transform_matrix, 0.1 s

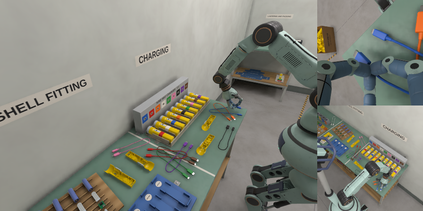R 341 -160 39, -52 -16 -84, 80 23 -55, 0, tips 0 -6 131, 8 4 132, -8 4 132. Base. Camera 198 924 679, 51 -68 -53, -81 -58 -4
matrix: -0.280 0.804 -0.524 0.341 0.960 0.233 -0.155 -0.160 -0.003 -0.547 -0.837 0.039; gripper: 0.000; thumb: 0.000 -0.006 0.131; index: 0.008 0.004 0.132; middle: -0.008 0.004 0.132
base: 0.000 0.000 0.000

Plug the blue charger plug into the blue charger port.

matrix: -0.280 0.803 -0.526 0.341 0.960 0.233 -0.155 -0.160 -0.002 -0.548 -0.836 0.041; thumb: 0.000 -0.002 0.128; index: -0.002 -0.001 0.125; middle: 0.002 -0.002 0.124
